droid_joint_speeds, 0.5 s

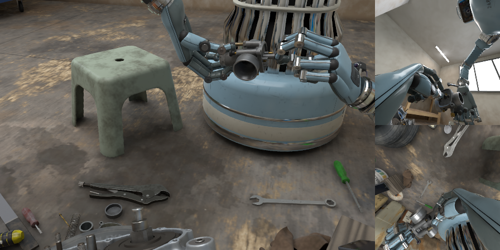R joints 100 70 -131 112 2 14 -135, 405 -85 360, -12 99 1, -18 -1 -98, 27, tips 16 71 126, 25 115 127, 7 115 127, -11 107 122, -28 110 106. L joints 59 34 -113 54 58 102 33, 414 25 371, -9 -98 -17, -57 19 -80, 5, tips 17 -78 127, 26 -99 127, 7 -100 127, -9 -63 72, -21 -61 62. Torso joints 14. Camera 1048 31 581, -82 -26 -52, -30 95 0

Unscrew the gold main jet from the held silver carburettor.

[0.01, 0.01, 0.00, 0.01, 0.00, 0.00, 0.00, 0.89, 0.000, 0.000, 0.000, 0.000, 0.000, 0.000, 0.000, 0.000, 0.000, 0.000, 0.000, 0.000, 0.000, 0.000, 0.000, 0.01, 0.33, -0.03, 0.80, 0.37, -0.50, 0.11, 1.00, 0.000, -0.004, 0.000, 0.000, 0.007, 0.000, 0.000, 0.009, 0.000, 0.000, 0.000, 0.000, 0.000, 0.000, 0.000, -0.002]
